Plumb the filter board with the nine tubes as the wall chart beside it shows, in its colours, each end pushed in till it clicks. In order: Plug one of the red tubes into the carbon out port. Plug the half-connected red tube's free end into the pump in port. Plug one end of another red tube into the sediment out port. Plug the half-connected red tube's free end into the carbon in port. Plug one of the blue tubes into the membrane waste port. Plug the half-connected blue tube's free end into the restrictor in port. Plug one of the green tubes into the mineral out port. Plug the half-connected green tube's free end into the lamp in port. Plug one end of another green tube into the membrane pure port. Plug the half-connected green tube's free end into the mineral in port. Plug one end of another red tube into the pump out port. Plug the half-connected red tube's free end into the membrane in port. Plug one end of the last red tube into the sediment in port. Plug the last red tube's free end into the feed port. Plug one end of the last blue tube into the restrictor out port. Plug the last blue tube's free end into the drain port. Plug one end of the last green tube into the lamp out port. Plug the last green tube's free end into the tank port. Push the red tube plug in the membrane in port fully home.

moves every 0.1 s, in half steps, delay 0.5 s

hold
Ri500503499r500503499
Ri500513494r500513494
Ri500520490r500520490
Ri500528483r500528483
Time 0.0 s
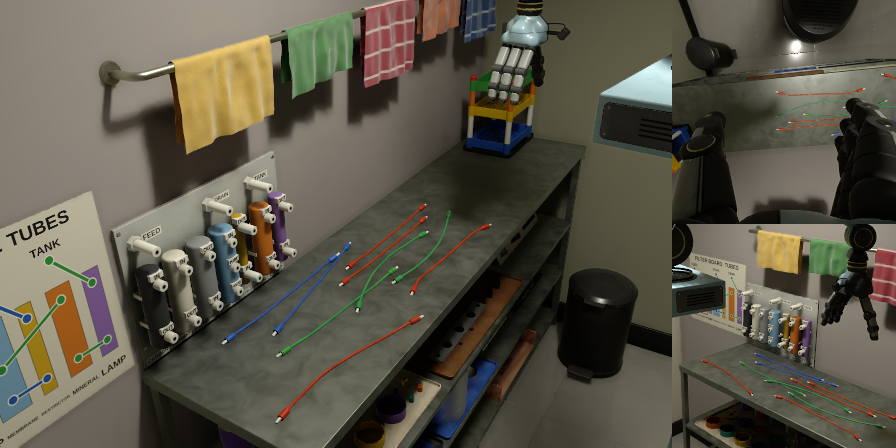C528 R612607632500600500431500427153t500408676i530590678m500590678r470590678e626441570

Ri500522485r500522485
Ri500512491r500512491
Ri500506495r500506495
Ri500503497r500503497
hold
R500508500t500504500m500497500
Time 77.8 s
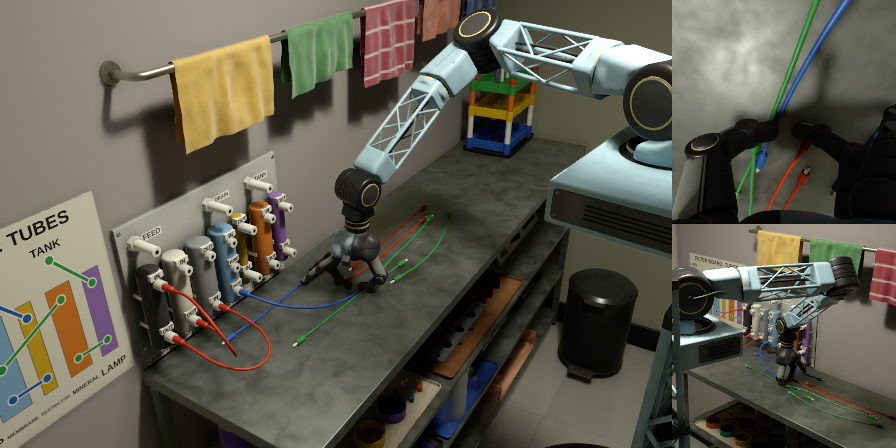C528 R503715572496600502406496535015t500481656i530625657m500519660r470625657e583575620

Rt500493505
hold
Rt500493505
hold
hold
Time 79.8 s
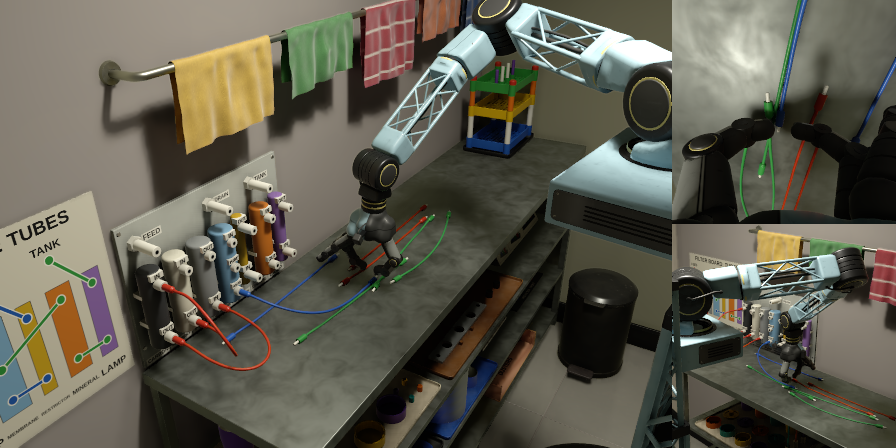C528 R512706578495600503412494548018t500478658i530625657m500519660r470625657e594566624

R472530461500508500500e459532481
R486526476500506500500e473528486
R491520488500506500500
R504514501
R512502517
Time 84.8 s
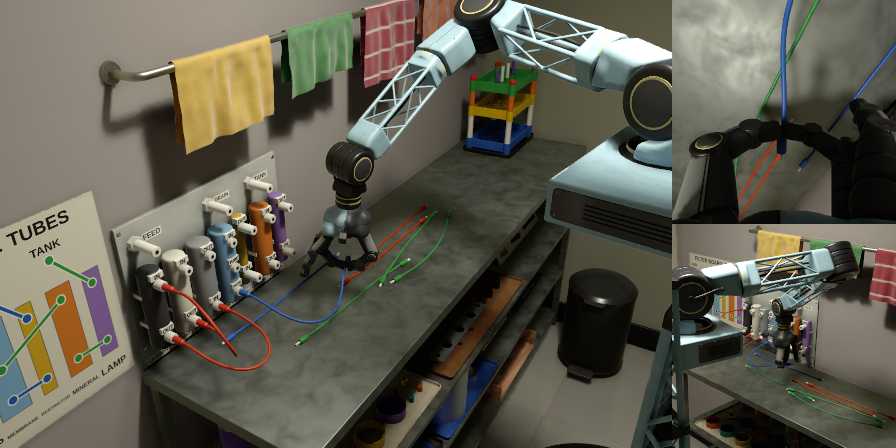C528 R491693563492600502400492500000t500485658i530595677m500508658r470595676e578562615

R429522465501440506500e456548468
R436536481499448504500e462556473
R454540494500462503500e478550483
R469534504500474503500
R488522503500488503500
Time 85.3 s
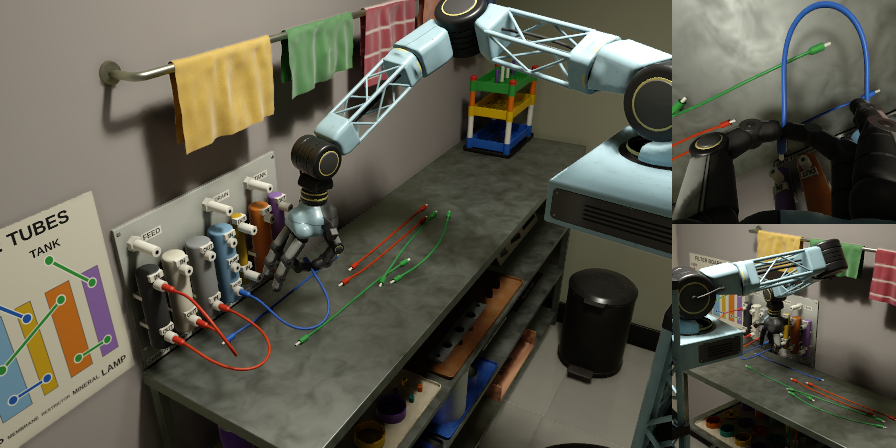C528 R470688548489599497421490440000t500485658i530595677m500508658r470595676e564567606

hold
hold
hold
R491498505500498500500
R483498512
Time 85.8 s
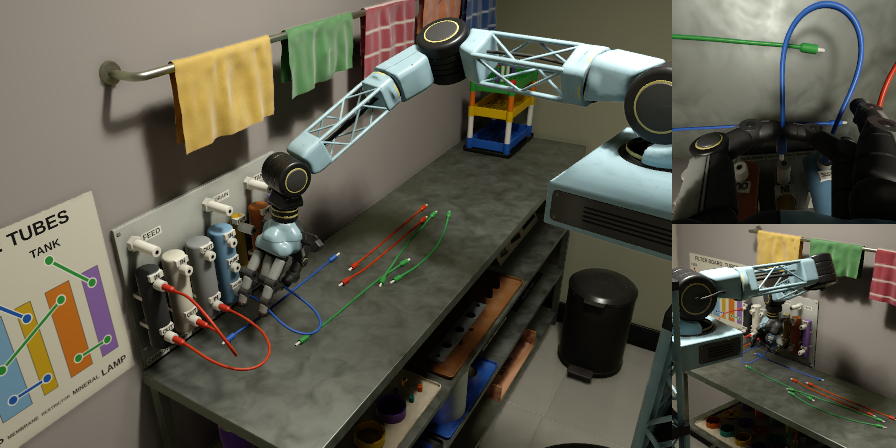C528 R459697546489599493444488418000t500485658i530595677m500508658r470595676e558578600

R484500511
R489504507
R491504505500500503500
R492502504504500505500
R494496505511502511500e498484499
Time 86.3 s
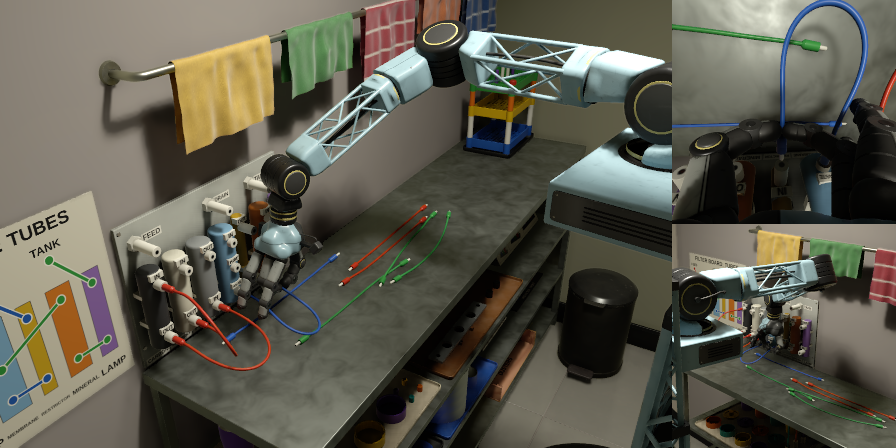C528 R458697547489599493445488418000t500485658i530595677m500508658r470595676e557578600

R494488505517504518500e501464498
R491486508519504525500t500508496e500456497
R490490510520502526500
R487492513517502521500
R485498516510502513500
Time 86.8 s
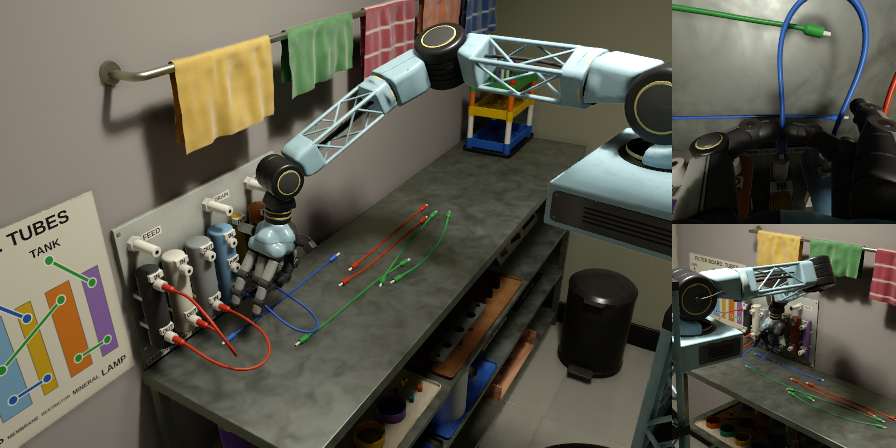C528 R455697548486599495445488417000t500485658i530595677m500508658r470595676e556577599

hold
hold
hold
hold
hold
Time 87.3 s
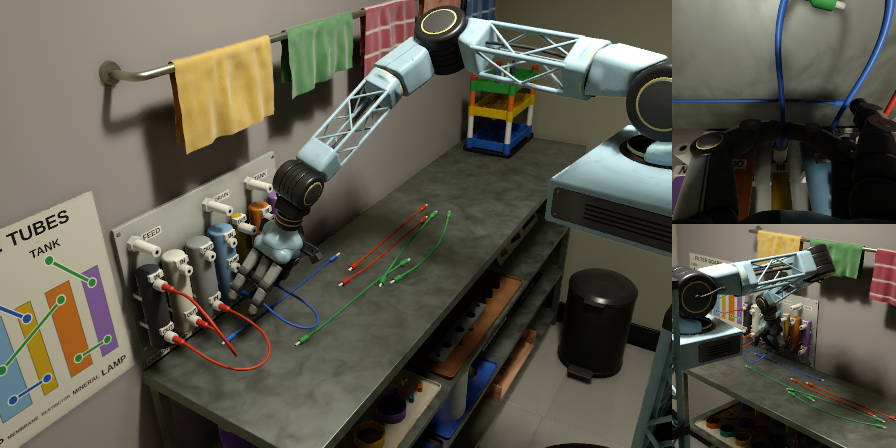C528 R453696550467594511445491417000t500486658i530595677m500509659r470595676e556569598

R499494504
R504496498
R504496498m500489494
hold
hold
R504498498t500508496
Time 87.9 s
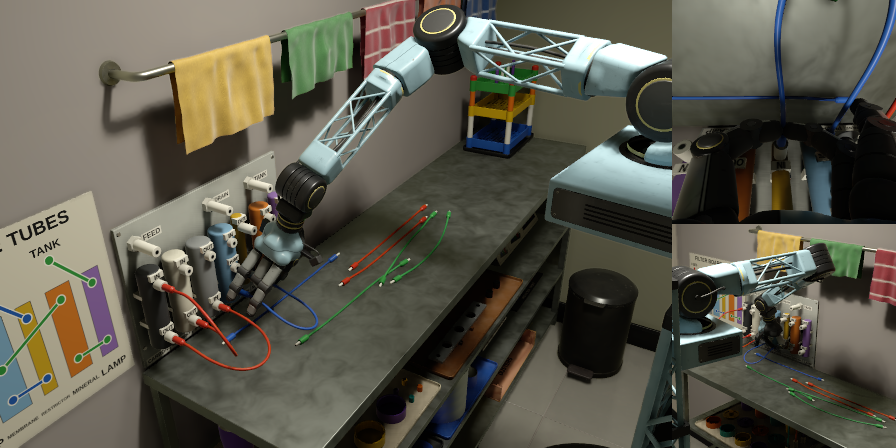C528 R453696550467594512445491417000t500486658i530595677m500509659r470595676e556569598

R504498495
R504498498
Rt500505497i500502499m500493497r500502499
Rt500504498i500508496m500495498r500507496
Ri500511494r500511494
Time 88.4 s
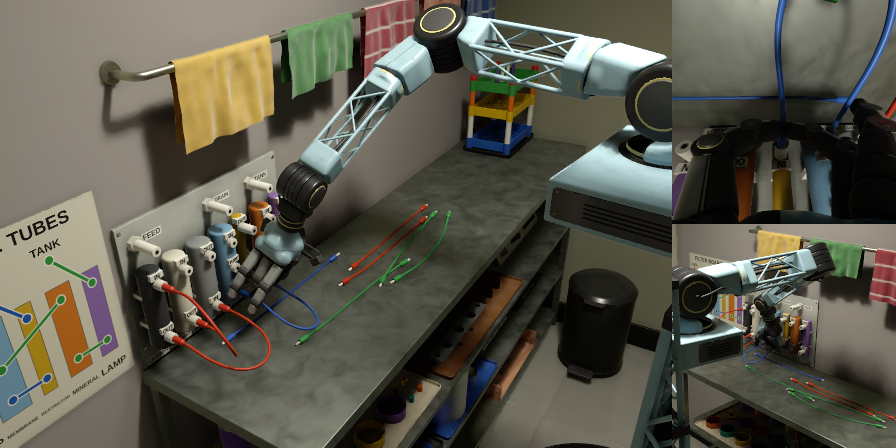C528 R453695550467594512445491417000t500486658i530595677m500508659r470595676e556568598

R502500497i500511494r500511494
R501500498t500502498i500511493m500498498r500510494
R500500500t500497498i500515490m500505499r500515490
Rt500494499i500516489m500509499r500517488
Rt500494499i500513490m500509500r500514490
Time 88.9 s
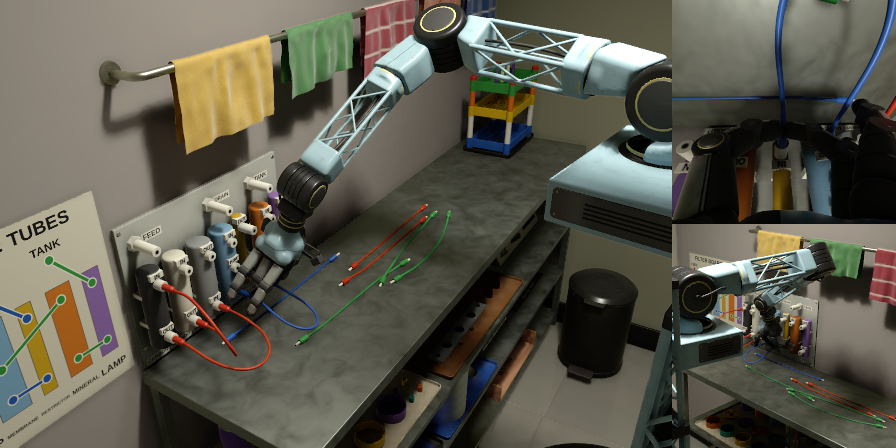C528 R453695550467594512445491417000t500486659i530601673m500509660r470601673e556568598

R500498500
R503494500t500498500m500502501
R518478493501498498500e511486509
R539462492500492497500
R566464506498480496500
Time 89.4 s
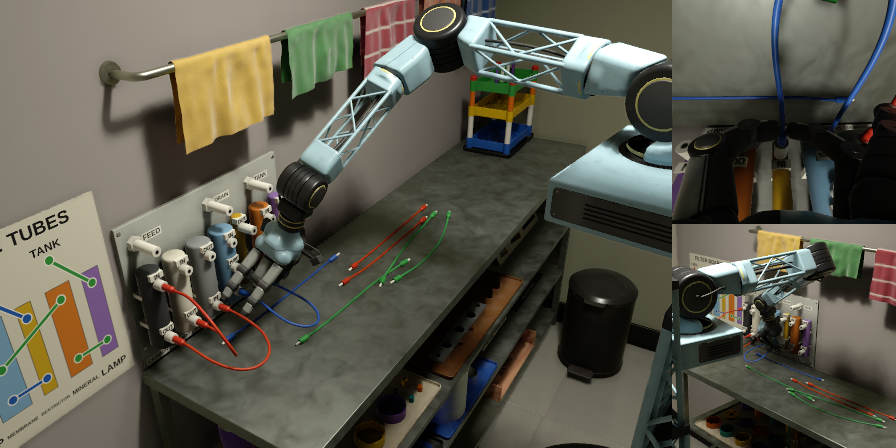C528 R453695550467594512445491417014t500480658i530622659m500517660r470624658e556568598

R589478526498466493500e570458554
R599498542496454489500e579468558
R600514547495448486500e567456541
R590518547498446486500e540430511
R581516542499448484500e531446506
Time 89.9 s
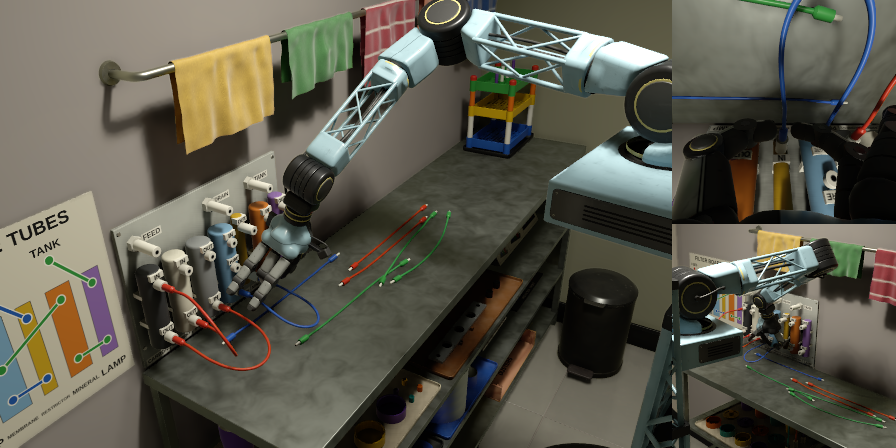C528 R464688550468594508454492412016t500479658i530624657m500518660r470625657e561562602

R574514542501452486500e541482522
R578518543501450486500e549510535
R580516544504446485500e549516535
R583516544504444485500e545514530
R592522548507442485500e549506528
